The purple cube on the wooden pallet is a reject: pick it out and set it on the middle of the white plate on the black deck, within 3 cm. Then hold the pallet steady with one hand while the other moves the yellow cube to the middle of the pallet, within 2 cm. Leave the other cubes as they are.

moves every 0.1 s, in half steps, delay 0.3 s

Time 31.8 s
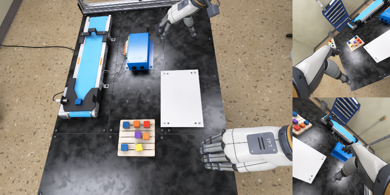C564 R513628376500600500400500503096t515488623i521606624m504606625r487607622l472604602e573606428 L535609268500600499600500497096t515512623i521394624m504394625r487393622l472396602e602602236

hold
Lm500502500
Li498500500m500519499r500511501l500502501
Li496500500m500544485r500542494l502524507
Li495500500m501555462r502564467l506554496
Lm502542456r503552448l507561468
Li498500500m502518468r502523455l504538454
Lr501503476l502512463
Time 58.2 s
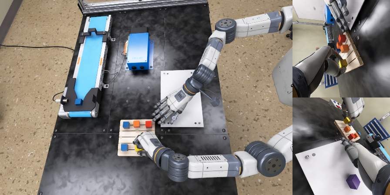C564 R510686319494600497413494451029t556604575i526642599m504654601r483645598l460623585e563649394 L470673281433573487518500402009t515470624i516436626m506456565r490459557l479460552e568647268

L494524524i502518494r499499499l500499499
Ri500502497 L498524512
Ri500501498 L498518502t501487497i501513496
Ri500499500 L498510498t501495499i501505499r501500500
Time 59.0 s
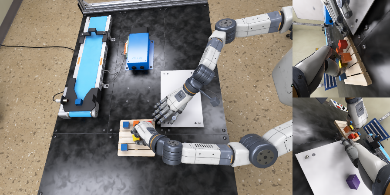C564 R510686319494600497413493451030t556604575i527644596m504653602r483645598l460623585e563649394 L467678290433573487519500402011t515471624i516435626m506455563r490458556l478458551e566648273

Lt500503500i499497500m500502507r500501503l501501505
Lm500501509r499499505
Lm500500506r499501506l501501503
Rm500493508 Lm500500502l500500502
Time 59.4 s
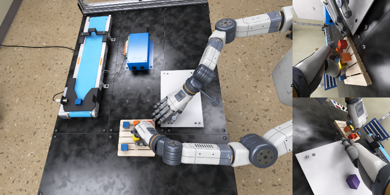C564 R510686319494600497413493451030t556604575i527644597m504654602r483645598l460623585e563649394 L467678290433573487518500402018t515476624i516430626m506456565r491459558l478459552e566649273

Lm500500502r500501503l500500502
Rm500492508 Lr500500502
Rm500489511 Ll500500502
R500508502m500489510 L500498500
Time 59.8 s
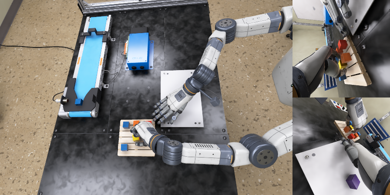C564 R510686319494600497413493451030t556604575i527644597m504654602r483645598l460623585e563649394 L467678290433573487519500402019t515477624i515429626m506457572r490460564l478460557e566649273

R498506500500500498500m500492508 L500482500l501500501
R494502498498500500500m500492507 L500464500
R492500496500500500500m500495505 L506448500
R492494496500500502500m500496504 L514436498t501506500i500495500
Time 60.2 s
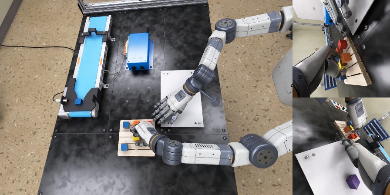C564 R509685319493600497413493451029t556604575i527644597m504652604r483645598l460623585e563649395 L467677290433573487518500402019t515477624i515429626m506457574r490460566l478460559e566648272

R494484498m500497502 L526428496t501517500i500483500e514478468
R498474500m500498502 L536430496t500518500i500482500e518480460
R504464500m500505495 L536444496e516484466
R512456504m500506494 L530458496
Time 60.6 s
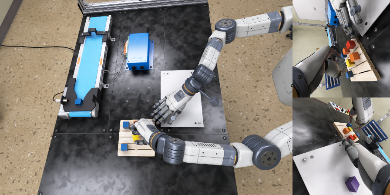C564 R508684319491599495414490451027t556604575i527644597m504647608r483645598l460623585e563648394 L469665290433573487519500402023t515480624i515427626m506457574r490460566l479460559e567643268

R528452518m500506494 L518476498
R548452528 L508490500
R560460534 L502496500
R564466536
